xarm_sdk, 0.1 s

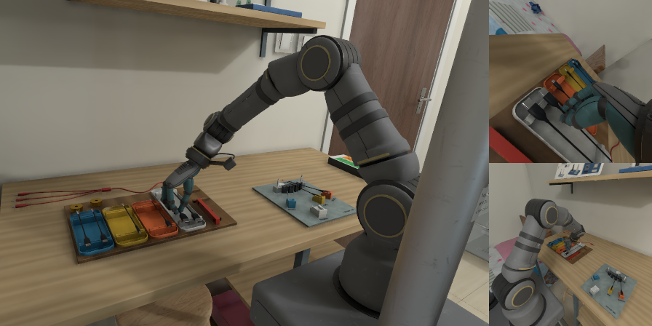R 471 197 34, 0 0 -100, 2 100 0, 1, tips 13 32 105, 20 46 105, 5 46 105. Base. Camera -179 476 409, 77 -54 -33, -55 -83 9
arm.set_servo_cartesian([471.4, 197.3, 34.5, 179.7, 0.0, 179.0])
arm.set_gripper_position(15)
arm.move_thumb(12.7, 31.9, 104.5)
arm.move_index(19.7, 46.0, 105.2)
arm.move_middle(4.9, 45.7, 104.9)
base.move(0.0, 0.0, 0.0)

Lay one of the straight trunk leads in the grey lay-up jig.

arm.set_servo_cartesian([471.3, 197.9, 53.0, 179.7, 0.0, 179.0])
arm.set_gripper_position(0)
arm.move_thumb(12.4, 33.2, 103.7)
arm.move_index(20.3, 45.1, 104.6)
arm.move_middle(4.8, 45.2, 104.6)
base.move(-0.1, 0.0, 0.0)
